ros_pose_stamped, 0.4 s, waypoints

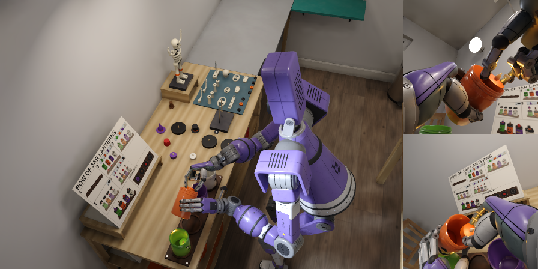R 435 223 233, 12 87 -48, 99 -12 2, 19, tips 15 24 124, 15 70 125, 7 45 63, -10 43 56. L 440 296 211, 95 29 -10, 5 -46 -89, 75, tips 15 -3 124, 21 -93 126, 4 -93 125, -13 -93 121. Base. Camera 54 939 1552, 26 -59 -77, -94 -34 -6
right_pose: {position: {x: 0.4354, y: 0.2231, z: 0.2334}, orientation: {x: -0.643, y: -0.573, z: -0.385, w: 0.331}}
right_gripper: {position: 0.0186}
right_thumb: {thumb_x: 0.0155, thumb_y: 0.0236, thumb_z: 0.1244}
right_index: {index_x: 0.0151, index_y: 0.0696, index_z: 0.1255}
right_middle: {middle_x: 0.0065, middle_y: 0.0448, middle_z: 0.0627}
right_ring: {ring_x: -0.0098, ring_y: 0.0426, ring_z: 0.0558}
left_pose: {position: {x: 0.4401, y: 0.2961, z: 0.2107}, orientation: {x: -0.681, y: 0.290, z: -0.517, w: 0.430}}
left_gripper: {position: 0.0748}
left_thumb: {thumb_x: 0.0154, thumb_y: -0.0032, thumb_z: 0.1244}
left_index: {index_x: 0.0210, index_y: -0.0927, index_z: 0.1256}
left_middle: {middle_x: 0.0037, middle_y: -0.0933, middle_z: 0.1252}
left_ring: {ring_x: -0.0134, ring_y: -0.0933, ring_z: 0.1214}
base: {forward: 0.0000, left: 0.0000, turn_left: 0.000}

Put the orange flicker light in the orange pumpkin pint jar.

right_pose: {position: {x: 0.4354, y: 0.2229, z: 0.2332}, orientation: {x: -0.643, y: -0.573, z: -0.385, w: 0.331}}
right_gripper: {position: 0.0233}
right_thumb: {thumb_x: 0.0155, thumb_y: 0.0202, thumb_z: 0.1245}
right_index: {index_x: 0.0151, index_y: 0.0734, index_z: 0.1257}
right_middle: {middle_x: 0.0065, middle_y: 0.0448, middle_z: 0.0626}
right_ring: {ring_x: -0.0098, ring_y: 0.0417, ring_z: 0.0563}
left_pose: {position: {x: 0.4399, y: 0.2960, z: 0.2114}, orientation: {x: -0.681, y: 0.290, z: -0.518, w: 0.430}}
left_gripper: {position: 0.0602}
left_thumb: {thumb_x: 0.0154, thumb_y: -0.0252, thumb_z: 0.1234}
left_index: {index_x: 0.0201, index_y: -0.0813, index_z: 0.1263}
left_middle: {middle_x: 0.0040, middle_y: -0.0879, middle_z: 0.1251}
left_ring: {ring_x: -0.0124, ring_y: -0.0893, ring_z: 0.1224}
base: {forward: 0.0000, left: 0.0001, turn_left: 0.000}
